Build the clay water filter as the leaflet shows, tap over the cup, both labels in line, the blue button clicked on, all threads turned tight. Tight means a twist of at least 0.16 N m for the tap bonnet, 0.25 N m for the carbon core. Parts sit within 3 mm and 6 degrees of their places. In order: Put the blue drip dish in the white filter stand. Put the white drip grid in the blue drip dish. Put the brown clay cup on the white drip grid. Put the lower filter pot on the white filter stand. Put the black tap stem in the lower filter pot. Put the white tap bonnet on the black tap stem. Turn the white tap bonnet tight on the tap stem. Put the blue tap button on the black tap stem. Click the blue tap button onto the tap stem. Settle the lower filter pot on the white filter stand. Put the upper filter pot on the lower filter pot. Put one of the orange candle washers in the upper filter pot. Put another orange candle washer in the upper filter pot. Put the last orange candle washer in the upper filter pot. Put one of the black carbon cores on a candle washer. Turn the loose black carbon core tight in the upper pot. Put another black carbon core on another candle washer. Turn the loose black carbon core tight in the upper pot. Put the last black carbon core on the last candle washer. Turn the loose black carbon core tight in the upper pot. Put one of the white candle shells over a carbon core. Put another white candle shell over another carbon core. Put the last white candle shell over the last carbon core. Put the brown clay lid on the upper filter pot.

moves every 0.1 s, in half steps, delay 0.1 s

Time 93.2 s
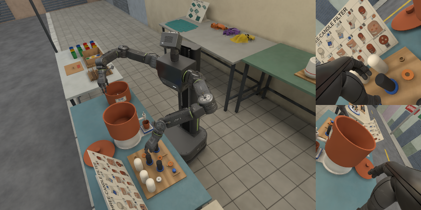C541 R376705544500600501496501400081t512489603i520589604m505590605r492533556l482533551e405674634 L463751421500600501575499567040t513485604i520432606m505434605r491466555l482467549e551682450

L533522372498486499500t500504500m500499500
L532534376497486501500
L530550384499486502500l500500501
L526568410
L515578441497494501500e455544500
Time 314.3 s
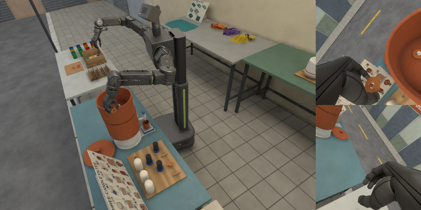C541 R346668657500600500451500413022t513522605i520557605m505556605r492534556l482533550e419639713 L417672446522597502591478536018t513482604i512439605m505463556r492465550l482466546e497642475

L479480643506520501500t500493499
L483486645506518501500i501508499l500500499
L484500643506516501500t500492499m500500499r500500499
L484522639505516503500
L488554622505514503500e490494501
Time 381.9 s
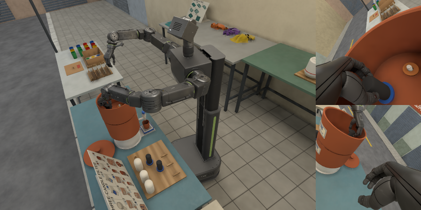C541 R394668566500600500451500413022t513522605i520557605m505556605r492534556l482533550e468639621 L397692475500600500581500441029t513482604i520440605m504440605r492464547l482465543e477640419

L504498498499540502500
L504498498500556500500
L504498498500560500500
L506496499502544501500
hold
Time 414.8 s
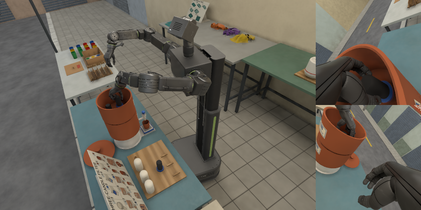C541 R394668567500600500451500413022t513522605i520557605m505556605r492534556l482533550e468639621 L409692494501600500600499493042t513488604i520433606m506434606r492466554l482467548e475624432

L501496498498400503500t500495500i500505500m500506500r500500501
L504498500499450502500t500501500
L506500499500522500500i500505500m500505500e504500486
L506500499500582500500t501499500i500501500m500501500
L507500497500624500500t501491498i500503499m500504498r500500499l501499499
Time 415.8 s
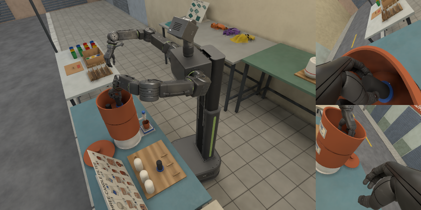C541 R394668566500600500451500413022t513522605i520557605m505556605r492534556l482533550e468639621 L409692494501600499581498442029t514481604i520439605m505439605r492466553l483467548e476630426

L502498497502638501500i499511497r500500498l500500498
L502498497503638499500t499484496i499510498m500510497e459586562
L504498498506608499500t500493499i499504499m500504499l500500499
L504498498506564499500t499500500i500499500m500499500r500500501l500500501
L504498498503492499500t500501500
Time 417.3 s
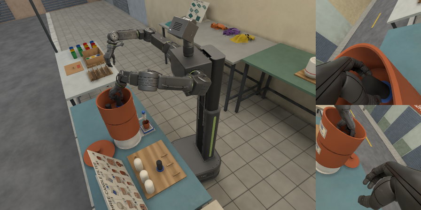C541 R394668567500600500451500413022t513522605i520557605m505556605r492534556l482533550e468639621 L409693494501600500600499504041t513487605i520433605m505434606r492466555l482467549e475623434

L503498499499422502500t500496500i500505500m500505500
L504498500499462502500t501501500i500505500m500505500
Lt501500500i500501500m500501500
Lt501492499i500503499m500503499r500500499
Lt501484497i499506499m500507498r500500497l501500498
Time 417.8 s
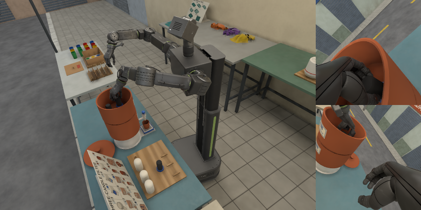C541 R394668566500600500451500413022t513522605i520557605m505556605r492534556l482533550e468639621 L409692494499600500588501547033t512485604i520439606m505439606r492466556l482467550e471623445

Lt502478495i499509498m500510497
Lt502480495i499509498
Lt502479494i499511497m499512496r500500498l501500498
Lr500500498
L501498498500524500500r500500498l500500498
L501498498500568500500t501479494r500500498l500500498e511504448
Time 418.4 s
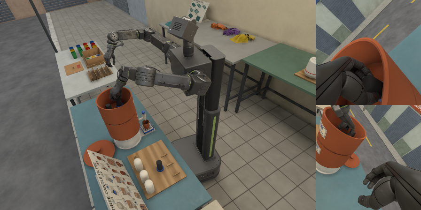C541 R394668566500600500451500413022t513522605i520557605m505556605r492534556l482533550e468639621 L409692494500600500589500547029t513482604i520440605m504440605r492466552l483467547e471624445

L503498499500610500500
L504498498500634500500r500500498l500500498
L504498498500640500500e519542408
L504498498500640500500
L504498498502638501500r500499499l500499499
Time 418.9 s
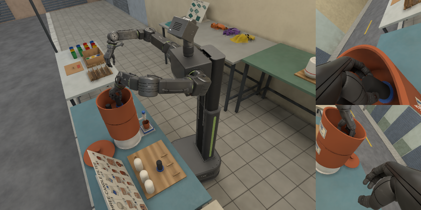C541 R394668566500600500451500413022t513522605i520557605m505556605r492534556l482533550e468639621 L409692494501600499595499468029t513482604i520440605m504440605r492467549l482467544e475627430

L504498498503636502500
L502498497503638502500
L502498497503640499500
L504498498503628499500t500487497i499507499m501506498
L504498498504588500500t499498500i500501500m500501500e473534559
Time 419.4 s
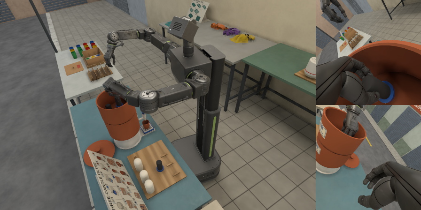C541 R394668566500600500451500413022t513522605i520557605m505556605r492534556l482533550e468639622 L409692494500600498526498403029t514482604i520440605m504440605r492466548l482466543e472646425

L504498498503530499500t499501500i500499500m500499500
L504498498500458500500t499502500m499499500
L504498498498402499500t499502500i500499500m500498500
L506498499500372500500t499502500i500498500m500498500
L507498500502364501500t499505500i499494500m500495500r500500502l500500501e532394475
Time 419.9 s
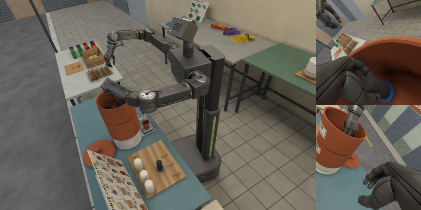C541 R394668566500600500451500413022t513522605i520557605m505556605r492534556l482533550e468640621 L409693494501600498532498405034t513484605i521437605m504438605r492466548l482466543e471648427

L506498501503364502500i499494500m501495500r500502503l500501503
L505498503503366502500i499496500r500501505
L503498502503362502500t500501500i500499500l500501504
L502496501501358503500t500498500i500504500m500502500r499499504l500500504
L498496499501356503500t500494499i500502500m500503499
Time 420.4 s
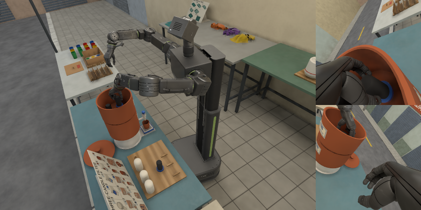C541 R394668567500600500451500413022t513522605i520557605m505556605r492534556l482533550e468639621 L409693494502600500599498485043t513488605i520432605m505433605r492467554l482468548e475624432

L498496499498366503500t501489499i500504500m500505499r500499500l500499500
L501496498499404502500t500496500i500504500m500505500r500500501l501500501
L503496499499456502500t500502500i500505500
L503498499500530500500i500505500m500504500e504500482
L504500498498588499500i500505500m500504500
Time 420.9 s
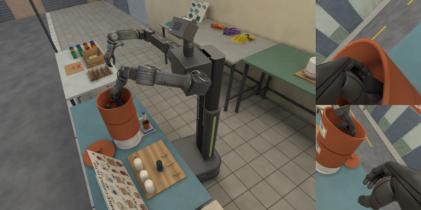C541 R394668567500600500451500413022t513522605i520557605m505556605r492534556l482533550e468639621 L409692495500600501590500543034t512485604i520438605m505438605r492466555l482467550e472622445

L507500497500626500500t501493499i500502499m500503499r500500499
L508498495500638500500t501484498i499504499m500505498r500500498l500500498e518538403
L508498498502640501500t502478495i499508498m500509497r500500497e514556414
L504496498502638501500t500481496i499510498m500510497
L503498499503638502500i499513497m500513496r500500498l501500498
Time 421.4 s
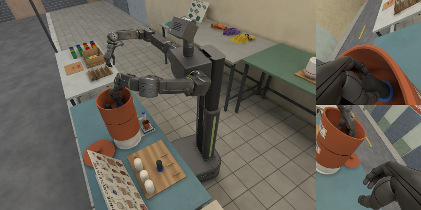C541 R394668566500600500451500413022t513522605i520557605m505556605r492534556l482533550e468639621 L409693494501600499591498458029t514481604i520439605m505439605r492466553l482467548e475627429

L501496498503638502500r500500498
L502498497503640502500t501482495m500512496r500500498l501500498
L504498498503638502500t500485496i499509498m500509497e459586562
L505498496504604500500t500494499i499503499m500503499r500499500l500499500
Lt499500500i500499500m500499500r500500501l500500501
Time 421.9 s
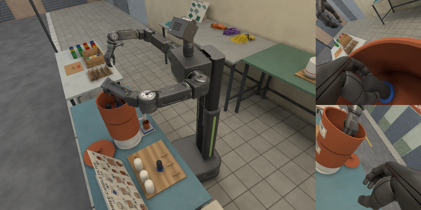C541 R394668567500600500451500413022t513522605i520557605m505556605r492534556l482533550e468639622 L409693494500600499515499401029t514482604i520440605m505440605r492467551l483467546e471648427

L505496496500484500500t499501500i500499500m500499500
L504498498499422502500t499502500i500499500m500498500e525460452
L506498499499380502500t499502500i500498500m500498500
L506498499502366501500t500505500i500495500m500495500
L504496500503366502500i500495500r500500502l500500501
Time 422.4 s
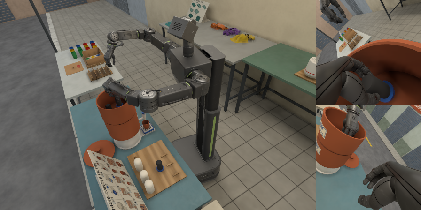C541 R394668566500600500451500413022t513522605i520557605m505556605r492534556l482533550e468639621 L409693494500600498543498410035t513484604i520436605m505437605r492467552l482467547e472645425

L503496502503368502500
L505498503502368501500i500499500l500500501
L503498502502362501500t500498500m501501500r500500502l500500502e489444574
L501498498501358503500t500496500i500501500
L499496497500356504500t500489499i499505500m500505499r500499500l500500501e473486601
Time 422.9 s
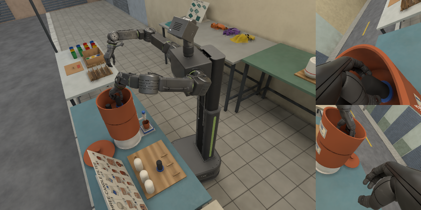C541 R394668567500600500451500413022t513522605i520557605m505556605r492534556l482533550e468639621 L410693494502600500599498485042t513487604i520432605m505433605r492467555l482467549e476625431

L499496497500384504500t500495500i500505500m500505500r500499501l500500501
L503496499499426502500t500499500i500505500m500505500
Lt501502500i500505500m500504500r500500501
Li500505500m500504500
L503500499t501494499i500502499m500503499r500500499
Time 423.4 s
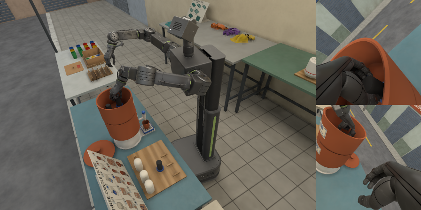C541 R394668567500600500451500413022t513522605i520557605m505556605r492534556l482533550e468639621 L409692494500600500589500546033t512485604i520439605m505439605r492466556l482467550e472623445

Lt501485497i499505499m500506498r500500497l500500498
Lt502477495i499508498m500509497l501500498
Lt502479495
Lt502479495i499510498m499511497r500500498l501499498
Lm499511496r500500498
L503498499500528500500r500500498l500500498
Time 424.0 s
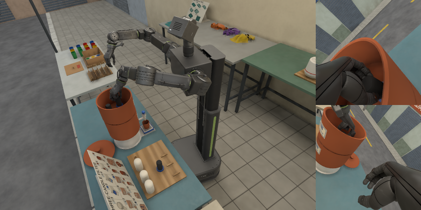C541 R394668566500600500451500413022t513522605i520557605m505556605r492534556l482533550e468639621 L409692494500600500588500547029t512482604i520441605m505440605r492466552l483467548e472623446

L503500499500572500500r500500498l500500498e513502445
L504500498500614500500
L506498499500634500500r500500498l500500498
L506498499502640501500e518546407
L504498498502640501500t501480494r499500498l500499498
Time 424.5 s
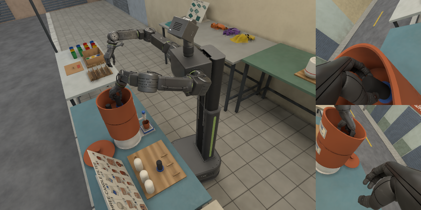C541 R394668566500600500451500413022t513522605i520557605m505556605r492534556l482533550e468639621 L409692494501600499599499486029t513482604i520440605m504440605r492466550l482467545e474625434

L504498498502638501500
L504498498502636501500
L502498497503638502500r500499499l500499499
L503498495504640500500
L504498498504624500500t500489498i499506499m501506499e462564568
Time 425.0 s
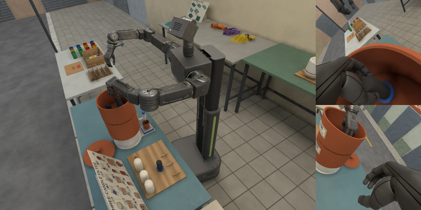C541 R394668566500600500451500413022t513522605i520557605m505556605r492534556l482533550e468639622 L409692494501600499543498410029t513482604i520440605m504440605r491466548l482465543e474642424

L504498498504584500500t499499500i500501500m500501500r500501501l500501500
L504498498502522501500t499501500i500499500m500499500
L504498498499450502500t499501500m499499500
L504498498497398501500t499502500i500498500m500498500
L506498499499372502500t500503500i500498500m500497500e536416450
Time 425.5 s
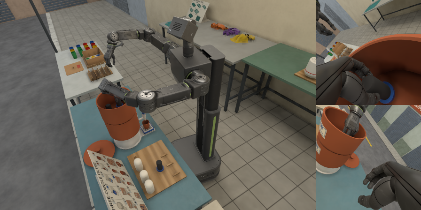C541 R394668566500600500451500413022t513522605i520557605m505556605r492534556l482533550e468639621 L409692494500600499516499401033t513484604i520438606m504438606r492466548l482466543e470650429

L504498500502366501500t500505500i500495500m500494500r500500502l501500501
L506498501503366502500i500495500m501495500r500500503l501501504
L503498502503368502500i500497500r500501503
L503498502502366501500m501499500r500499504e496426566
L500498500501362503500t500498500m500501500r500500505l500500504
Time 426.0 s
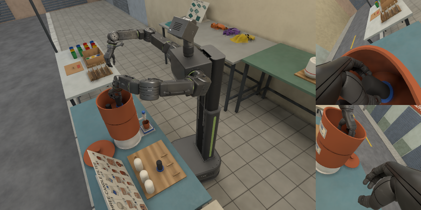C541 R394668566500600500451500413022t513522605i520557605m505556605r492534556l482533550e468639621 L409693494501600499590499457043t513488604i520433606m505432606r492467551l482467546e476629426

L501496498501356503500t500492499i500503499m500504499r500499503l500500503
L499496497500364504500t500497500i500503500m500503500r500500502
L503496499499404502500t500496500i500505500m500505500l500500501
L504498500499458502500t500501500i500505500m500505500
L504498500498530499500t500501500i500505500m500505500
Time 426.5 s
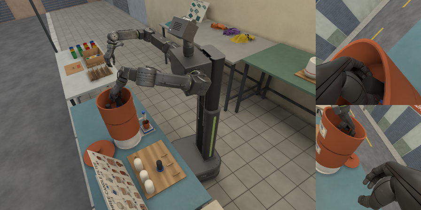C541 R394668567500600500451500413022t513522605i520557605m505556605r492534556l482533550e468639621 L409692494500600501591500542035t512485604i520437605m505437605r492466555l482467550e472623443

L504500498498588499500t500499500i500501500m500501500e514508436
L505498496500624500500t501491499i499503500m500504499r500500499l500500499
L508498495500638500500t502482496i499507498m500507497r500500497l501500498
L507498497502640501500t502479495i499510498m500510497
L504498498502640501500t500482495i499511497m500510496l501500498
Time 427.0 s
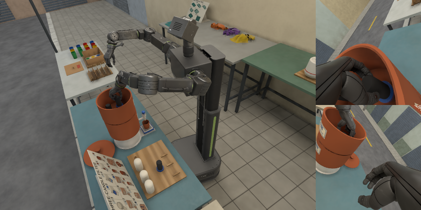C541 R394668566500600500451500413022t513522605i520557605m505556605r492534556l482533550e468639621 L409693494501600499597498477030t514481604i520439605m505439605r492466554l482467549e475626432

L502496497503638502500t499482495i499513497m500513496r500500498l500500498
L502496497503638502500r500500498
L502496497504640500500r500500498l500500498e470602526
L502496497504638500500t499485496i499509498m500509497
L504496498504604500500t500494499i499503499m500503499l501500500
